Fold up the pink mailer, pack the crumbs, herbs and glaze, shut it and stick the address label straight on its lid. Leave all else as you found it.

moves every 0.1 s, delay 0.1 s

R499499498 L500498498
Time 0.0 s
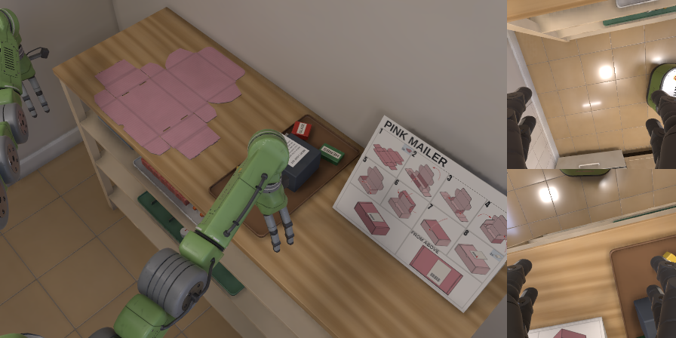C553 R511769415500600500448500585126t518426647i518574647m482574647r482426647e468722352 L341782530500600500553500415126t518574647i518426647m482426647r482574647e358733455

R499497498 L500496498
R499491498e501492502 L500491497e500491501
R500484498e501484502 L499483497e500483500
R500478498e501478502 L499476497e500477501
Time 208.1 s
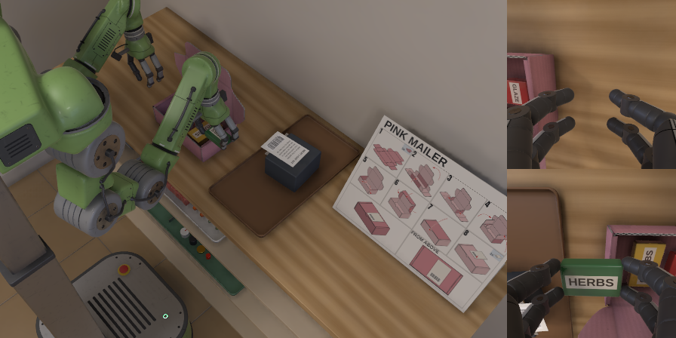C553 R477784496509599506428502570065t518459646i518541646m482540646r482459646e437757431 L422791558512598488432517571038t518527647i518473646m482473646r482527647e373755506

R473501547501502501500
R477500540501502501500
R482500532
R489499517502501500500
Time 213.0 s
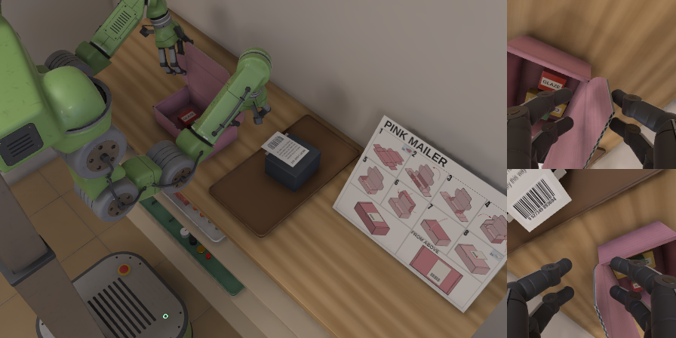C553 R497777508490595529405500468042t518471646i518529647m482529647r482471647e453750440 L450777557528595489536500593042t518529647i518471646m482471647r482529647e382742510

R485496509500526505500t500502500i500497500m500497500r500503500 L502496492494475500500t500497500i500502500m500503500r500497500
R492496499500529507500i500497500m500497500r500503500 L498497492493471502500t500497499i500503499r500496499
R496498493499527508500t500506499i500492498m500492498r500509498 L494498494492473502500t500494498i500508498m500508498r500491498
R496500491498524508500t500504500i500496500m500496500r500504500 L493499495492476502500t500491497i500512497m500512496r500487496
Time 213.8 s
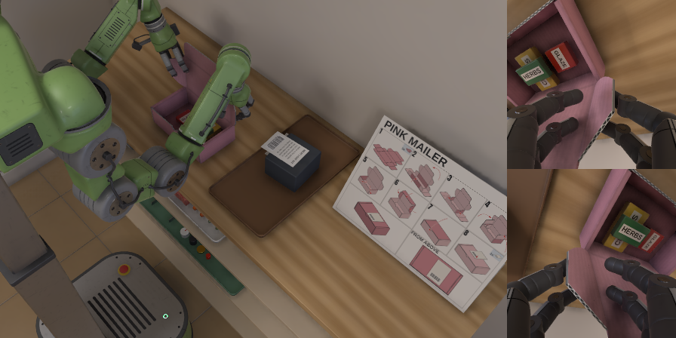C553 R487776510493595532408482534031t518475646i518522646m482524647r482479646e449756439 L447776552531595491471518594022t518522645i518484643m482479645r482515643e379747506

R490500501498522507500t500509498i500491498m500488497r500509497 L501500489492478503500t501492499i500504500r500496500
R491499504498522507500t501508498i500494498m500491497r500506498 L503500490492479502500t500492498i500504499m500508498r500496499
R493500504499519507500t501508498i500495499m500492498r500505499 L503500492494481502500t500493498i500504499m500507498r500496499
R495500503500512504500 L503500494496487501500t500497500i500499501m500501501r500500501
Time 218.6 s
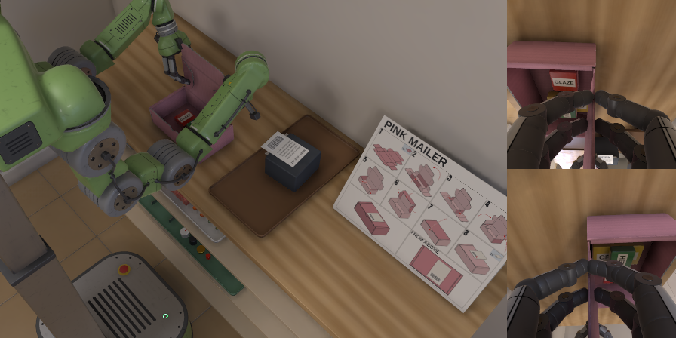C553 R484783516470590531427499432000t519492643i518502641m482508643r482491643e453752442 L453783549529590468573501568000t518509643i518495642m482490644r482509643e384741512

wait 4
R499498497 L498498499
R499497497
L498498499
hold
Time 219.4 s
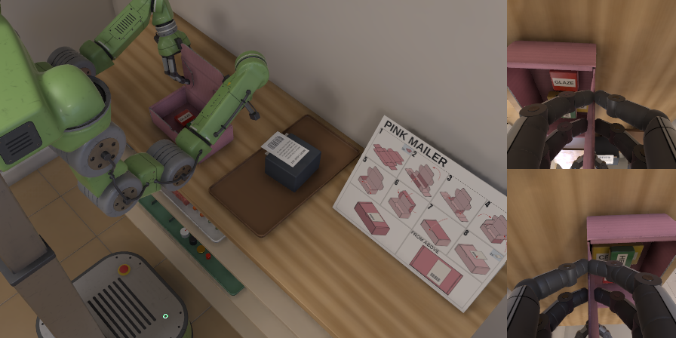C553 R483783515470590531427499432000t519492643i518503641m482508643r482491643e453752442 L453783548529590468573501568000t518509643i518495641m482491644r482509643e383741512

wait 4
Rt500504498i500495497m500489494r500512495
Rt500497501i500504502m500498499r500503500
Rt500491503i500512505m500506502r500495502
hold
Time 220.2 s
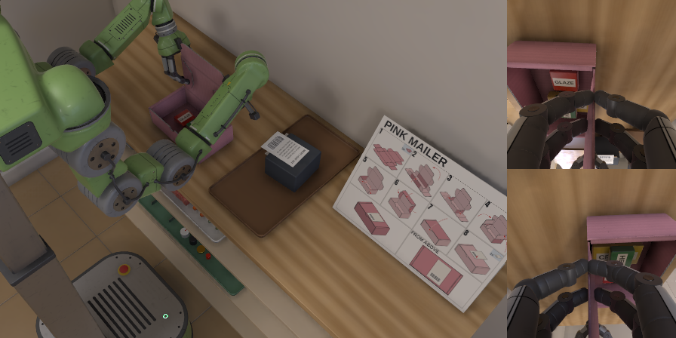C553 R483783515470590531427499432000t519491643i518503641m482509643r482490643e453752442 L453783548529590468573501568000t518509643i518495641m482491644r482509643e383741512

Rt500499500i500503501m500498499r500502499
Rt500510495i500487493m500484493r500515493 L499499499t500490495i500514492
Rt500517492i500478488m500476488r500523488
Rt500513494r500521489
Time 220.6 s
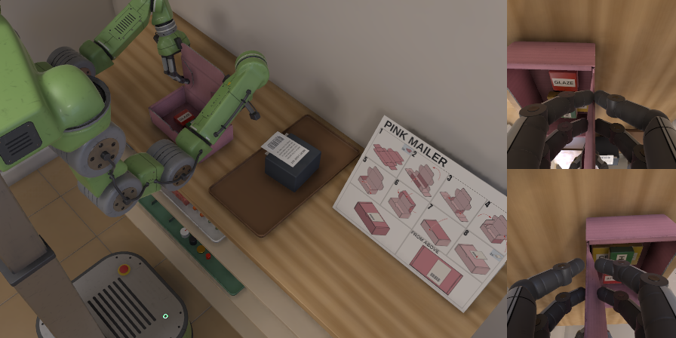C553 R484783515470590531427499432005t519488644i518508643m482512644r482489644e453752442 L453783549529590468573501568000t518509643i518495641m482491644r482509643e383741512

Rt500509497i500488495m500482491r500519491
Rt500502500i500497500m500491497r500510497
Rt500494503i500507504m500501501r500500501
Rt500493503i500510504m500503502r500497502
Ri500508503r500498501
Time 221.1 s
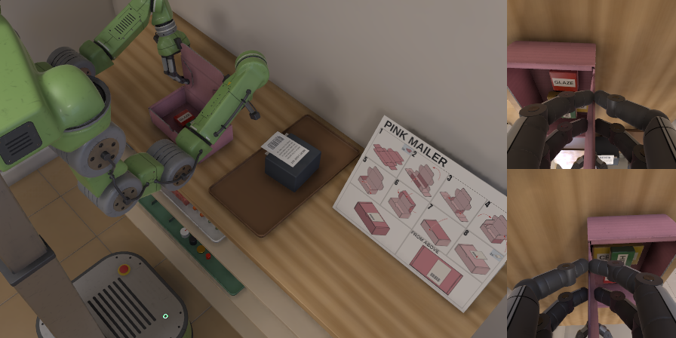C553 R484783515470590531427499432001t519489644i518506643m482510644r482490644e453752442 L452783548529590468573501568000t518509643i518495641m482491644r482509643e383741512

Rt500504498i500495497m500491496r500509496
Rt500514494i500481491m500480490r500520490
Rt500516492i500478488m500476487r500524487
Rt500510495i500486492m500480489r500520489
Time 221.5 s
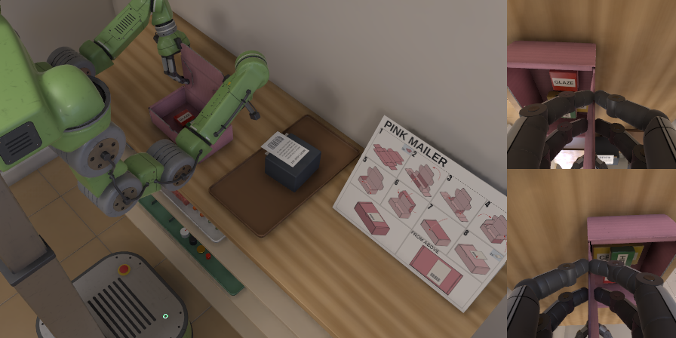C553 R484783515470590531427499432000t519492643i518503641m482508644r482491644e453752442 L453783548529590468573501568000t518509643i518495641m482491644r482509643e383741512

Rt500502498i500496498m500490495r500511495
Rt500495502i500506503m500499500r500501500
Rt500492502i500510504m500503501r500497501
Rt500495502i500508503m500502501r500499501
Rt500505498i500494497m500490496r500511496
Rt500515494i500480490m500478489r500522489
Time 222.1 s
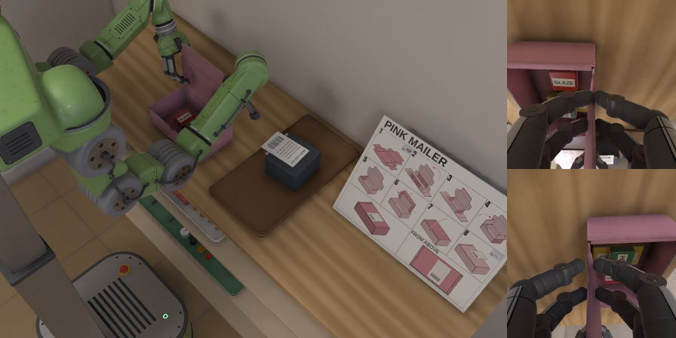C553 R484783515470590531427499432009t519485645i518511644m482511645r482488645e453752442 L452783549529590468573501568000t518509643i518495641m482491644r482509643e383741512

Rt500515493i500479489m500477488r500523488
Rt500509495i500487493m500480489r500520489
Rt500502499i500497499m500490495r500511495
Rt500495502i500507503m500499500r500501500
Rt500492503i500510504m500503501r500497501
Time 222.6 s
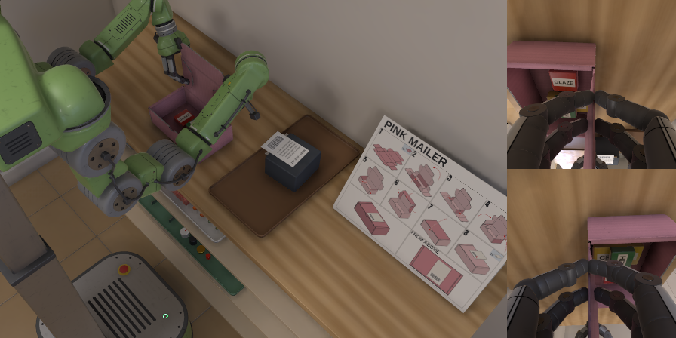C553 R484783515470590531427499432000t519491643i518504641m482509644r482491644e453752442 L453783548529590468573501568000t518509643i518495641m482491644r482509643e383741512

Rt500495502i500508503m500502500r500499500
Rt500505498i500493497m500490495r500511495
Rt500515493i500480490m500478489r500522489
Rt500515493i500479489m500477488r500523488
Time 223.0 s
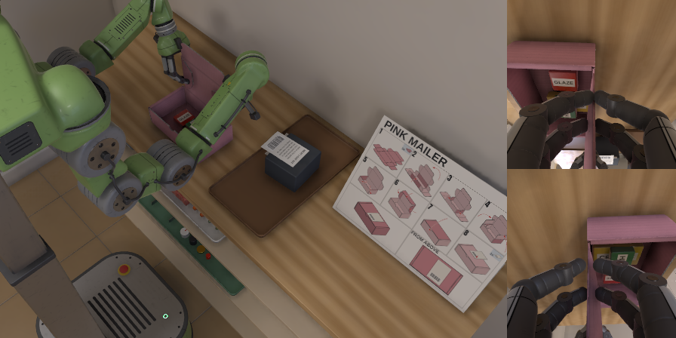C553 R484783515470590531427499432001t519490644i518506643m482509644r482490644e453752442 L453783549529590468573501568000t518509643i518495641m482491644r482509643e383741512

Rt500509496i500487493m500481490r500520490
Rt500502499i500497498m500490495r500511495
Rt500495502i500507503m500499500r500501500 Lt500491496i500515491
Rt500492502i500510504m500503501r500497501
Rt500494502i500508503m500502501r500499500
Rt500505498i500493497m500490496r500511495
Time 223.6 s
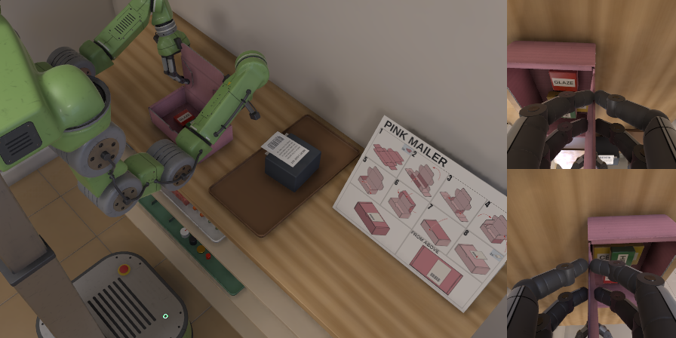C553 R484783515470590531427499432004t519488644i518508643m482510644r482489645e453752442 L452783548529590468573501568000t518509643i518496641m482491644r482509643e383741512

Rt500515493i500480489m500478489r500522489
Rt500516493i500479489m500477488r500523488
Rt500510495i500486492r500521489
Rt500503499i500496499m500489495r500511495
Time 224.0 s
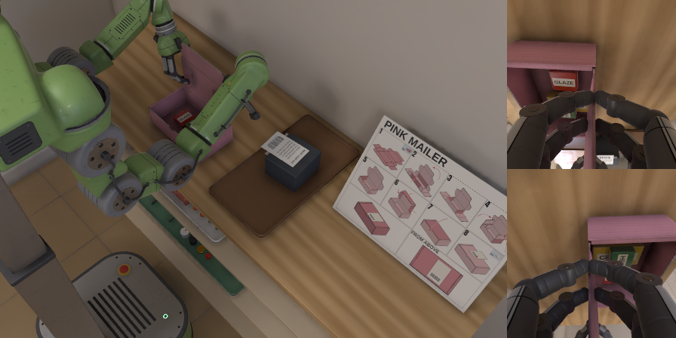C553 R484783515470590531427499432000t519492642i518503641m482508644r482491644e453752442 L453783548529590468573501568000t518509643i518496641m482491644r482509643e383741512

Rt500495502i500506503m500498500r500502500
Rt500492503i500510504m500503501r500497501
hold
Rt500502499i500498499m500494497r500506497
Rt500512494i500484492m500482491r500518491
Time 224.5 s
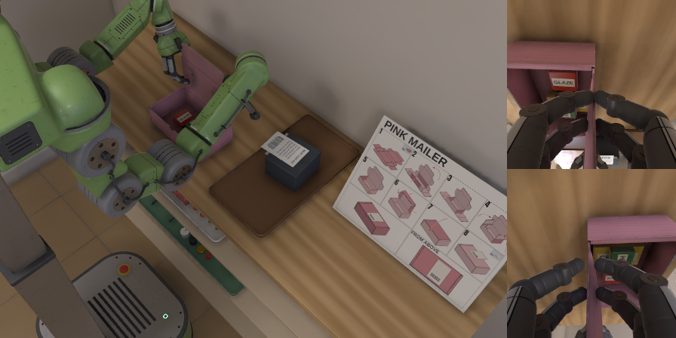C553 R484783515470590531427499432011t519485645i518512645m482512645r482488645e453752442 L452783549529590468573501568000t518509643i518496641m482491644r482509643e383741512

Rt500517492i500478488m500476487r500524487
Rt500512495i500483491m500479489r500521489 Lt500492496i500512493m500516492r500486493
Rt500505498i500492496m500486493r500514493 Lt500497499i500505498m500506498r500494498
Rt500495502i500506502m500499499r500501499 Lt500501500i500499500m500499500r500501500
Rt500487504i500517506m500510503r500490503 Lt500501500i500499500m500499500r500501500
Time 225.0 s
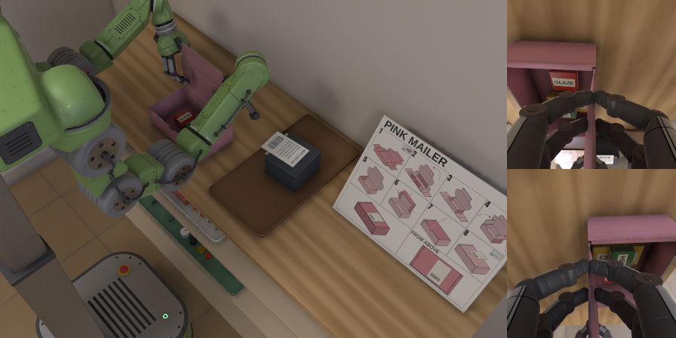C553 R484783515470590531427499432000t519493642i518503641m482508644r482491643e453752442 L453783549529590468573501568000t518509644i518496641m482491644r482509643e383741512

Rt500487504i500518506m500512503r500489503 Lt500502500i500498500m500499500r500501500
Ri500513504m500512503r500488503 Lt500502500i500498500m500499500r500502500
Ri500505501m500508501r500494501 Lt500502500i500498500m500498500
Rr500499500 Lm500499499r500501499
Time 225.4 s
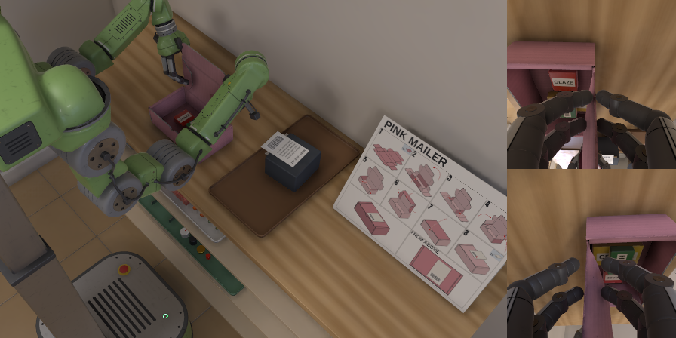C553 R484783515470590531427499432025t519479646i518520647m482520647r482481646e453752442 L452783549529590468573501568003t518512644i518493642m482487645r482512644e383741512

Rt499500500
hold
Rt500497500i500503500m500503500r500497500 L499499499t500501500i500498500m500500499r500501500
R498500496t500494500i500507500m500507500r500493500 L494499501t500510502i500487503m500491501r500510502
